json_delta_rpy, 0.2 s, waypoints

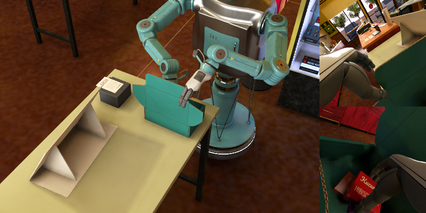R 602 19 55, 0 1 -100, 77 63 0, 64, tips 14 -10 124, 21 68 125, 4 70 126. L 680 122 262, 23 -19 -96, -97 -7 -21, 62, tips 15 -8 125, 21 -86 125, 4 -86 125. Base. Camera 1690 704 1385, -58 -41 -71, -57 82 -1

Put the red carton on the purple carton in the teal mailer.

{"right": {"position": {"x": 0.7, "y": -0.8, "z": 0.2}, "rotation": {"roll": 0.1, "pitch": -0.1, "yaw": 0.0}, "grip": 0.76, "thumb": {"thumb_x": 0.1, "thumb_y": -0.8, "thumb_z": 0.2}, "index": {"index_x": 0.0, "index_y": 10.5, "index_z": 0.0}, "middle": {"middle_x": 0.0, "middle_y": 10.1, "middle_z": 0.0}}, "left": {"position": {"x": 0.0, "y": 0.0, "z": 0.1}, "grip": 0.66, "thumb": {"thumb_x": 0.1, "thumb_y": 0.9, "thumb_z": 0.0}, "index": {"index_x": 0.0, "index_y": -0.2, "index_z": 0.0}, "middle": {"middle_x": 0.0, "middle_y": -0.2, "middle_z": 0.0}}, "base": {"forward": 0.1, "left": 0.3, "turn_left": 0.0}}
